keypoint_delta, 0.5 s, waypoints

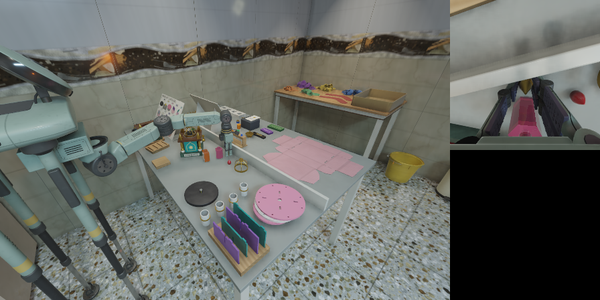R -10 641 1055, 1 100 0, 38 0 -93, 24. Base. Camera 663, -2 51 86, 100 4 0

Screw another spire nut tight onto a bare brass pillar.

R493416505503499489498499509 B500500500
